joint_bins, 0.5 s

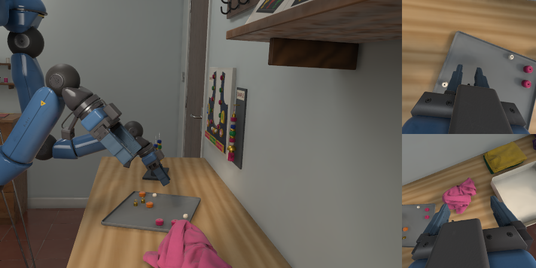R joints 3 10 138 2 -103 -1, 536 -230 316, 70 0 -71, 0 -100 0, 94. L joints 13 2 106 5 -74 -10, 562 307 93, 57 4 -82, 6 -100 -1, 30. Torso joints 711. Camera 720 -1113 515, -2 99 -16, 100 3 5

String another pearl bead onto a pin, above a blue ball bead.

128 128 128 128 128 128 255 79 154 84 110 149 159 82 128
